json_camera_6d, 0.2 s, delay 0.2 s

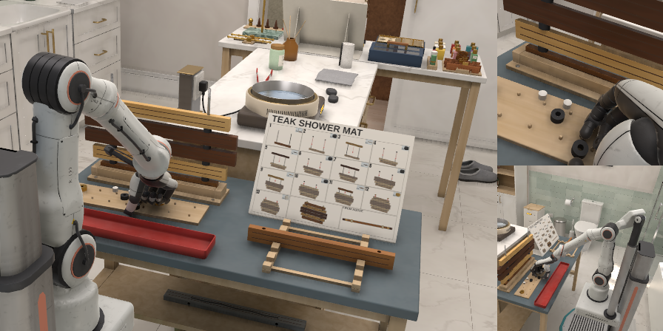R -321 121 1745, -40 80 46, 27 -38 89, 17, tips 24 40 155, 24 93 157, 9 62 106, -14 57 94, -30 55 85. Base. Camera 856, 7 -91 -41
{"arm": {"position": [-0.321, 0.121, 1.745], "rotation": [-0.877, -0.476, 0.064, 0.268, -0.375, 0.887], "gripper": 0.017, "thumb": [0.024, 0.040, 0.155], "index": [0.024, 0.093, 0.157], "middle": [0.009, 0.062, 0.106], "ring": [-0.014, 0.057, 0.094], "little": [-0.030, 0.055, 0.085]}, "base": [0.000, 0.000, 0.000]}

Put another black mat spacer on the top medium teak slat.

{"arm": {"position": [-0.321, 0.121, 1.745], "rotation": [-0.877, -0.475, 0.064, 0.268, -0.376, 0.887], "gripper": 0.007, "thumb": [0.024, 0.045, 0.155], "index": [0.026, 0.085, 0.157], "middle": [0.008, 0.062, 0.106], "ring": [-0.014, 0.057, 0.094], "little": [-0.030, 0.056, 0.085]}, "base": [0.000, 0.000, 0.000]}
